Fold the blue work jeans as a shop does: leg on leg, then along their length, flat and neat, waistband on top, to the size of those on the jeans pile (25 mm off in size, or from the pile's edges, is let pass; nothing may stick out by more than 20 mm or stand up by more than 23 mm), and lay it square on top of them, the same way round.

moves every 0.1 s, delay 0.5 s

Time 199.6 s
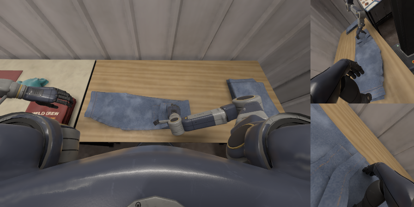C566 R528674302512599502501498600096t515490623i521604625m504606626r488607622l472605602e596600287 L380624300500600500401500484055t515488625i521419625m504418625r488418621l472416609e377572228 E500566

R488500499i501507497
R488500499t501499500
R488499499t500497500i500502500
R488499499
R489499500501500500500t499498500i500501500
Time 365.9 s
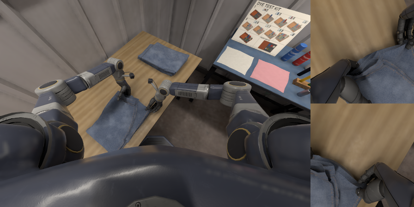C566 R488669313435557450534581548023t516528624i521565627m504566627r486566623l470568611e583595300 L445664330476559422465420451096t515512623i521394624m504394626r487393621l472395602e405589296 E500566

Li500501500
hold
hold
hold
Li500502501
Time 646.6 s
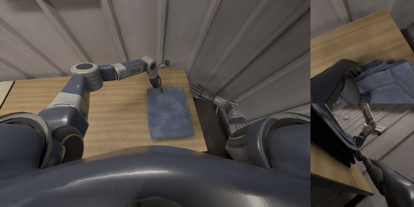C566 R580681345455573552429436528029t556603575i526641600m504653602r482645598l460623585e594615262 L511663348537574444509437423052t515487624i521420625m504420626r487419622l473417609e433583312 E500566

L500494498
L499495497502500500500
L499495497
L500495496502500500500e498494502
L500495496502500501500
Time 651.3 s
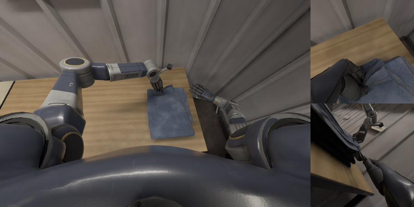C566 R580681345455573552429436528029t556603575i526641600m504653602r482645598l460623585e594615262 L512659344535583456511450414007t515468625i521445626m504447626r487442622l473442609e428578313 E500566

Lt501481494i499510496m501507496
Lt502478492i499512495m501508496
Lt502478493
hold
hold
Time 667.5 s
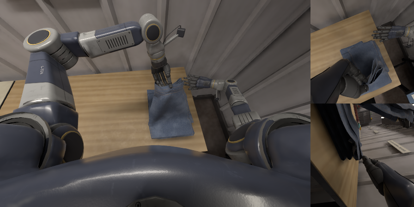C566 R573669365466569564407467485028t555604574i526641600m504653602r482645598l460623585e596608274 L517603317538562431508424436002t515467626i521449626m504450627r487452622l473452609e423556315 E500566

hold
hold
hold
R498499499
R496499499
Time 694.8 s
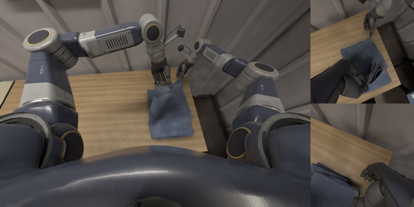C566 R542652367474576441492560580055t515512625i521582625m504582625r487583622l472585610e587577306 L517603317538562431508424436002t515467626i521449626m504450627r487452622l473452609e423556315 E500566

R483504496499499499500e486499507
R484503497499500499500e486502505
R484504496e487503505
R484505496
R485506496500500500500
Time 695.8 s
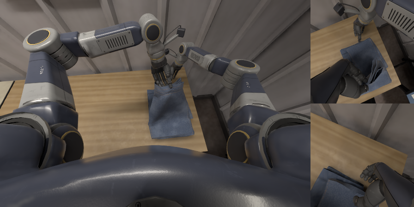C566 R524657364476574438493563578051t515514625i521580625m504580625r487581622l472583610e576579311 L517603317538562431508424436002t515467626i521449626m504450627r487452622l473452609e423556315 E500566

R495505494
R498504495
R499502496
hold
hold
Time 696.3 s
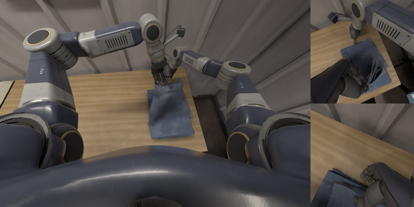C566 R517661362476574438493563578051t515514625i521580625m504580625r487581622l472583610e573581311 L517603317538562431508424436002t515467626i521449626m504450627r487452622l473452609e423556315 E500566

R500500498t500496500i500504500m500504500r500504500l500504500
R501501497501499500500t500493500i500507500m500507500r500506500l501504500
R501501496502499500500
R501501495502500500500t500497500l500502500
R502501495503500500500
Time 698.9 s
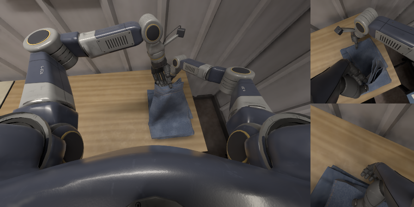C566 R517669358476579443492557582065t515507625i521587625m504587625r487587622l473589609e578584308 L517603317538562431508424436002t515467626i521449626m504450627r487452622l473452609e423556315 E500566

R500504499
R500504499
R500504498
R499504498
R500504498
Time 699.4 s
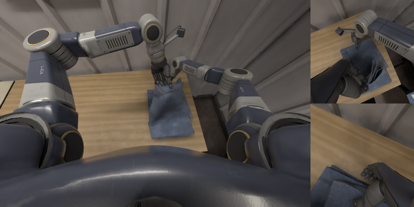C566 R517671358476579443492557582065t515507625i521587625m504587625r487587622l473589609e578586307 L517603317538562431508424436002t515467626i521449626m504450627r487452622l473452609e423556315 E500566

R500503498
R500502499t499502500
Rt498503500
R500501498
hold
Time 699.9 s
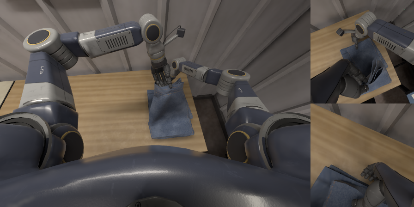C566 R517673358476579443492557582066t516506625i521587625m504587625r487587622l473589609e576587307 L517603317538562431508424436002t515467626i521449626m504450627r487452622l473452609e423556315 E500566

Rt498504500
hold
Rt497505499
hold
Rt497505500
R500501500
R500501501
R500500502
R500500502t498506500
R500500502
R500500502t498507500
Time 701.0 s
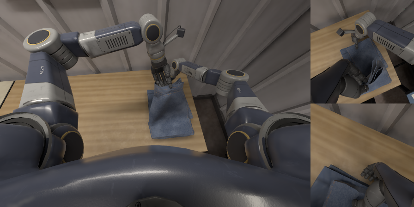C566 R517674358476578443492557582066t515506624i521587625m504587625r487587622l473589609e576587307 L517603317538562431508424436002t515467626i521449626m504450627r487452622l473452609e423556315 E500566

R500500503
R500500503t499507501
R500500502
R500500502
Rt500506500
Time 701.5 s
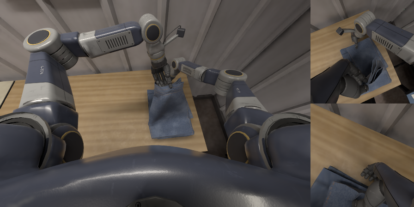C566 R517674359476578443492557582066t514506624i521587625m504587625r487587622l473589609e574587308 L517603317538562431508424436002t515467626i521449626m504450627r487452622l473452609e423556315 E500566

hold
hold
Rt500506500
Rt501506500
R500500501
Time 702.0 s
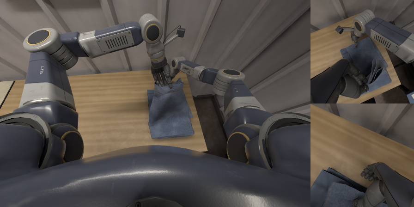C566 R517674361476578443492557582065t514507625i521587625m504587625r487587622l473589609e572587308 L517603317538562431508424436002t515467626i521449626m504450627r487452622l473452609e423556315 E500566

R500500502
R500500502
R500500503t500505499
R500499503
R500499503
R499499503
R499500502t500504500
hold
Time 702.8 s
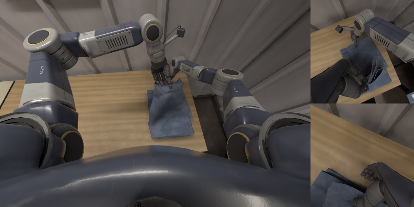C566 R517674362476578443492557582064t515508625i521587625m504587625r487587622l473589609e571588309 L517603317538562431508424436002t515467626i521449626m504450627r487452622l473452609e423556315 E500566

Rt500503500
R500499499t500503501
hold
hold
R500497499
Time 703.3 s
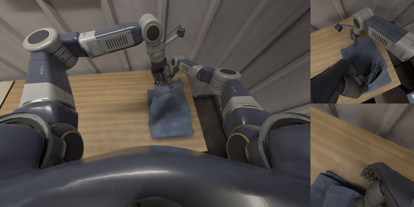C566 R516674364476578443492557582064t515508624i521587625m504587625r487587622l473589609e569588309 L517603317538562431508424436002t515467626i521449626m504450627r487452622l473452609e423556315 E500566

R500495499
R500492499
R501489499t499501500
R501487498t499499500
R500486498499500500500t500497500
R500485499498500500500
R499485499497500499500e496490505
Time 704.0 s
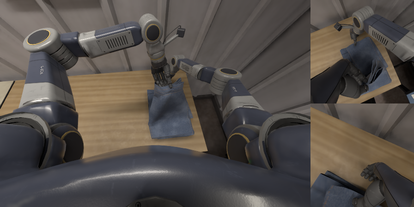C566 R517671364476579443492557582062t515510625i521587625m504587625r487587622l473589609e570587309 L517603317538562431508424436002t515467626i521449626m504450627r487452622l473452609e423556315 E500566

R499488497495500499500e492491506
R500489497494500500500
R500491498494500500500
R500493497495500499500
R500495497496500499500
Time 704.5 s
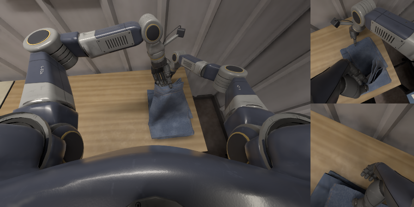C566 R517665364476577441493559580064t515508625i521587625m504587625r487587622l473589609e572583310 L517603317538562431508424436002t515467626i521449626m504450627r487452622l473452609e423556315 E500566

R500496498497500500500
hold
hold
hold
hold
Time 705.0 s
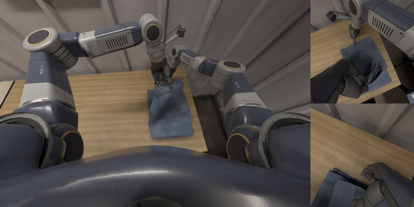C566 R517660363477571434493567574064t515508625i521587625m504587625r487587622l473589609e568581312 L517603317538562431508424436002t515467626i521449626m504450627r487452622l473452609e423556315 E500566

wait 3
R502498497500499501500 L500498498
R503496495500499503500 L500496496
R503493494500499505500 L500494494501500500500
R504492494500498506500 L501493492502500500500
R505491493500497507500 L501493492503500500500
R506490492500497508500 L500493492
R506489492499497509500 L500492492502500500500
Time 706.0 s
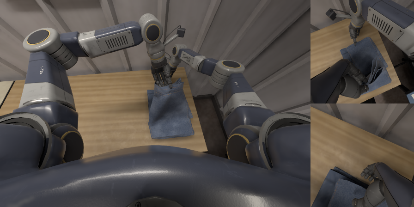C566 R518659362476570432491568573064t515508625i521587625m504587625r487587622l473589609e570581312 L517603316538562431508424436002t515467626i521449626m504450627r487452622l473452609e423555315 E500566

R505490493499497509500 L501492491502500500500
R505490493500497508500 L501493491502500500500
R505490492500497508500 L500493491502500500500
R505490492499497508500 L500493491502500500500
R505490493499497508500 L500494491502500500500
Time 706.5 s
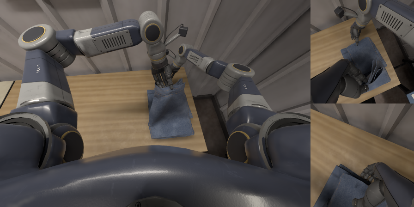C566 R520654359469565430476566572064t515508625i521587625m504587625r487587622l473589609e578582309 L518599312538565434508427432002t515467626i521449626m504450627r487452622l473452609e423553315 E500566

R505490493500497509500 L500494491502500500500
R505490493500497509500e508501494 L500493491
R505491493499497507500 L501494492501500500500
R505491494500498506500 L501495493
R503493495500499506500 L500496494501500500500e502495500
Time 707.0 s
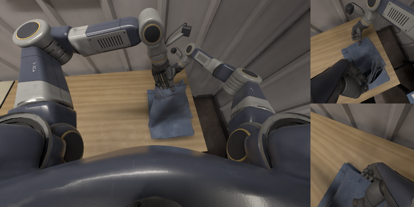C566 R523649356464559428464562570064t515508625i521587625m504587625r487587622l473589609e584585305 L518596309538568437509429430002t515467626i521449626m504450627r487452622l473452609e423550315 E500566

R502495496499499504500 L499497495e500493499
L499498497e500496499
Le500501500
hold
hold
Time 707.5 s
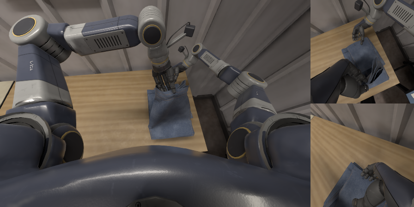C566 R525644353459553426452556568064t515508625i521587625m504587625r487587622l473589609e588586302 L519594305538569439509431428002t515466626i521449626m504450627r487452622l473452609e423548315 E500566

hold
R500499498
hold
Rt501500500i500501500l500501500
Rt520510500i501511499m500505501r500502500
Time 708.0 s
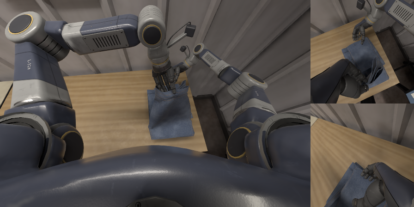C566 R526644352458553426451556567064t515508625i521587625m504587625r487587622l473589609e588586302 L519593305538569438509431428002t515466626i521449626m504450627r487452622l473452609e423547315 E500566

Rt545532493i503528492m500523500r499513500l499503499
Rt552556476i504540484m500546492r498528497l495513495
Rt532570460i504541477m500552481r496544485l490525485
Rt496566457i503523485m500538478r497537482l489529479
Ri501509492r498521486
Rt487515490i501503496m500508492r499510491
Rt492505498i501505495m500503497r499507492l499502497
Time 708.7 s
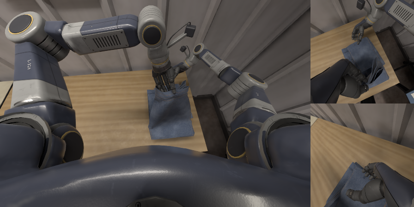C566 R526644352458553426451556567062t561538618i523615618m504613625r486602622l471593608e588586302 L519593305538569439509431428002t515466626i521449626m504450627r487452622l473452609e423547315 E500566

R499499497t496502500i501504495m500502499l500502497
R499497494500499502500t496502500i500502497
R499496491500498505500i500502497r500501499
R499494486500498507500i500502497
R499493482500497509500m500500499
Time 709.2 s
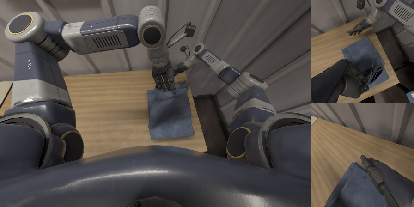C566 R526644352458553426451556567030t559602575i527641600m504653602r483642601l460621588e588586302 L519593305538569439509431428002t515466626i521449626m504450627r487452622l473452609e423547315 E500566

R499492480500496510500
R498491478500496511500t501500500m500500499
R498492477499496511500
R498493477499496511500t499500500e505510488
R498494478499496512500t497501500
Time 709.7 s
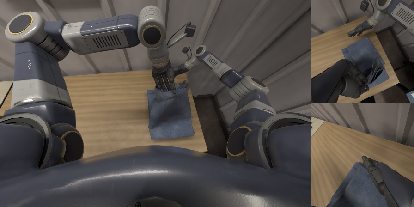C566 R525641347456549424443550565028t555604575i527641600m504653602r482645597l461621588e592590297 L519593305538569439509431428002t515466626i521449626m504450627r487452622l473452609e423547315 E500566

R498495478499496512500
R498496477499496511500t499501500m500500501
R498496477500496511500t502500500
R498497478500496511500
R499499478499496511500e498510489
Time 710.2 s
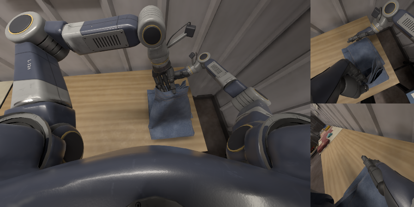C566 R524637334452537420428535559028t555604575i526641600m504653601r482645597l461621588e595596289 L519593305538569439509431428002t515466626i521449626m504450627r487452622l473452609e423547315 E500566

R499501477499496511500e498510489
R499503478500496511500
R498506478499496512500
R499508479499496511500
R499510479500495511500
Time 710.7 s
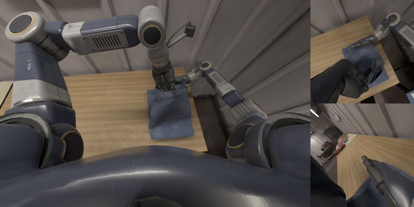C566 R523635323452527417418520554028t555604574i526641600m504653602r482645597l461621588e596604280 L519593305538569439509431428002t515466626i521449626m504450627r487452622l473452609e423547315 E500566

R499512478500496511500
R498514478499496510500
R499515478499496509500
R499516479500498505500e495506494
R499518482
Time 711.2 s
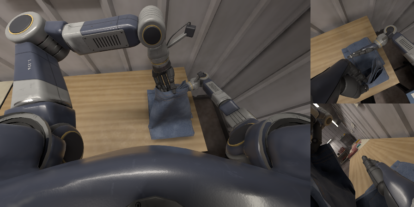C566 R523639310454514412411500546028t556604574i526641600m504653602r482645597l461621588e592611274 L519593305538569439509431428002t515466626i521449626m504450627r487452622l473452609e423547315 E500566

R499519487
R500518492
R500514496
R499510499
R499505499
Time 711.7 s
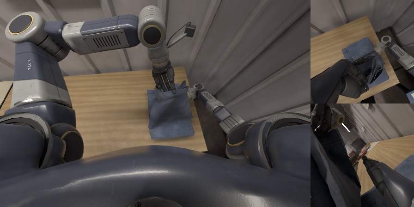C566 R523648300456509411410490543028t556604574i526641600m504653602r482645597l461621588e588616268 L519593305538569439509431428002t515466626i521449626m504450627r487452622l473452609e423547315 E500566

hold
hold
hold
hold
hold
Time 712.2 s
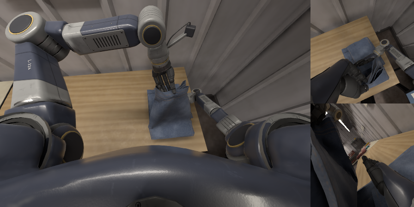C566 R523655298456509411410491543028t556604574i526641600m504653602r482645597l461621588e585617270 L519594305538569439509431428002t515466626i521449626m504450627r487452622l473452609e423547315 E500566

R499499500
hold
R499500499
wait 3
R500499501
R499499503
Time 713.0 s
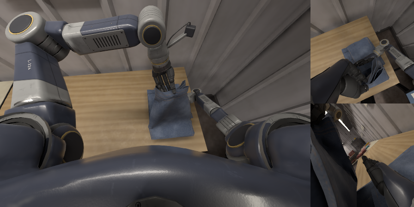C566 R523655299456509411410491543028t556604574i526641600m504653602r482645597l461621588e585617270 L519594305538569439509431428002t515466626i521449626m504450627r487452622l473452609e423547315 E500566

R499500504500499501500
R499500504
R500500505500500500500
R500500504
R499499504
R499499504l499502497
R499500504
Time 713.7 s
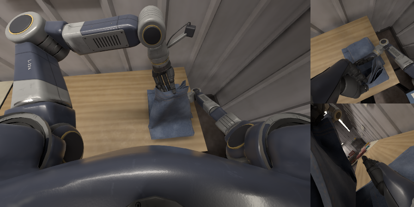C566 R523655301457508410410490542028t556604574i526641600m504653602r482645597l461621588e584616273 L519594305538569439509431428002t515466626i521449626m504450627r487452622l473452609e423547315 E500566

R499500504l499503496
R499499505l499503495
R499499505l499503494
R499500504l499503494
R499499504l499503494
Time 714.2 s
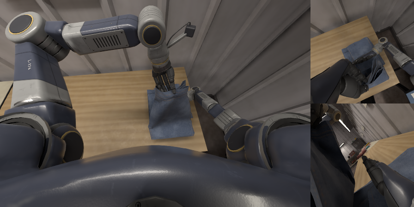C566 R523655303457509410410490542028t556604574i526641600m504653602r482645597l461621588e582615277 L519594305538569439509431428002t515466626i521449626m504450627r487452622l473452609e423547315 E500566

R499499504l499502495
R499499504l499503493
R499499505
R499499505l499503493
R499500504l499503494
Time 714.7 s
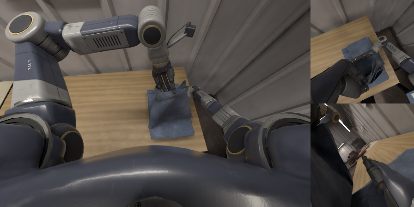C566 R522655306457508410410490542028t556604574i526641600m504653602r482645597l460622586e581614280 L519594305538569439509431428002t515466626i521449626m504450627r487452622l473452609e423547315 E500566

R499500503l500501499
Rl500499501
Rl500499503
R500499499l500499503
Rl500499504
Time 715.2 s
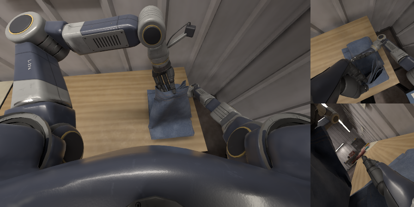C566 R522655310457508410410490542028t556604574i526641600m504653602r482645597l459626579e578613284 L519594305538569439509431428002t515466626i521449626m504450627r487452622l473452609e423547315 E500566

Rl500498504
Rl500497503
Rl500497503
R500497498
R500492498
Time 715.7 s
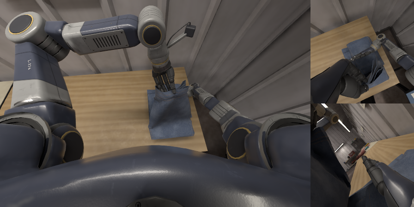C566 R522655310457509410410490543028t556604574i526641600m504653602r482645597l460626580e578612285 L519594305538569439509431428002t515466626i521449626m504450627r487452622l473452609e423547315 E500566

R500486498e512498495
R501480498
R505479501502501499500
R512486506505501498500
R517493511509502498500
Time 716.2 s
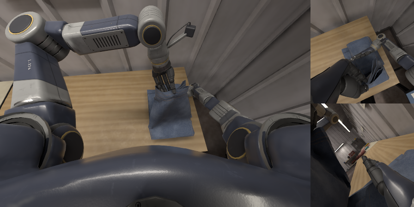C566 R522655310457509410410490542028t556604574i526641600m504653602r482645597l460622585e579613283 L519594305538569439509431428002t515466626i521449626m504450627r487452622l473452609e423547315 E500566

R518498514513502498500
R518500515514502498500
R517501515514502497500
R517501515515502497500
R517502514515502497500
